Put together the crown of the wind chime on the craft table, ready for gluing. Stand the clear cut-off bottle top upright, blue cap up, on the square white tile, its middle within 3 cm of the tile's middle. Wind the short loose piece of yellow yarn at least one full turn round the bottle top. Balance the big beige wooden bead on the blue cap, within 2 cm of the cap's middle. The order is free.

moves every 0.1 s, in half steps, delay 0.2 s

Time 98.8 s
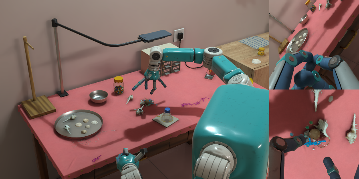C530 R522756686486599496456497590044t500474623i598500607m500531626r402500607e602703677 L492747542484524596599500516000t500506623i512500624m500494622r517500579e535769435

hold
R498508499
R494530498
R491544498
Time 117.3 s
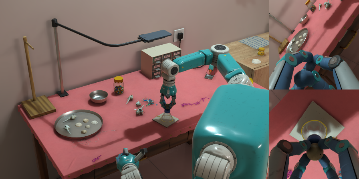C530 R544756646500600500438500578022t500484623i518500623m500519623r483500623e610700678 L492747542484524596599500516000t500506623i512500624m500494622r517500579e535769435

R500500500i488498494r513498494
R500500500i488498494r513498494
R501498498i488498494r513498494
Ri488498495r513498494
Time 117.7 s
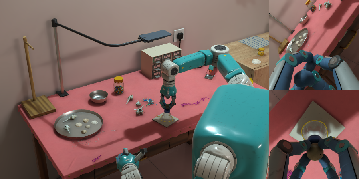C530 R544757646500600500438500578021t500484623i518500623m500519623r483500623e610701678 L492747542484524596599500516000t500506623i512500624m500494622r517500579e535769435

Ri488498495r513498494
Ri488498495r513498494
Ri488498495r512498494
Ri488498495r512498494
Rt500507497i490498496m500489496r510498496
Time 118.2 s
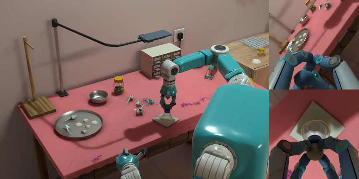C530 R544757646500600500438500578021t500484623i518500623m500519623r483500623e610701678 L492747542484524596599500516000t500506623i512500624m500494622r517500579e535769435

Rt500503499i496499499m500496499r504499499
Rt500499500i501500500m500501500r499500500
Rt500498500i502500500m500502500r498500500
Rt500497500i503500500m500503500r497500500
Rt500496500i504500500m500504500r496500500
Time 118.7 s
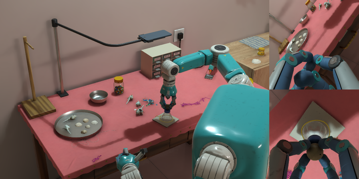C530 R544757646500600500438500578024t500483623i519500623m500520624r482500623e610701678 L492747542484524596599500516000t500506623i512500624m500494622r517500579e535769435

Rt500492500i507500500m500506500r493500500
Ri505500500m500504500
hold
hold
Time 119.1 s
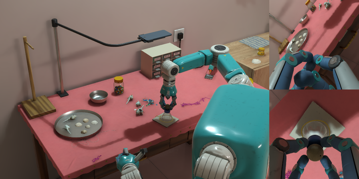C530 R544757646500600500438500578035t500477623i524500623m500525623r477500623e610701678 L492747542484524596599500516000t500506623i512500624m500494622r517500579e535769435

Ri501500500
hold
hold
hold
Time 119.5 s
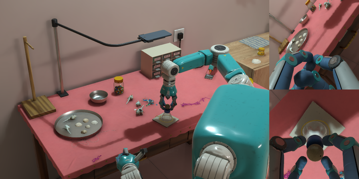C530 R544757646500600500438500578039t500474623i526500623m500526624r474500623e610701678 L492747542484524596599500516000t500506623i512500624m500494622r517500579e535769435

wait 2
R500486500
R500474500
R502468501
R503464500
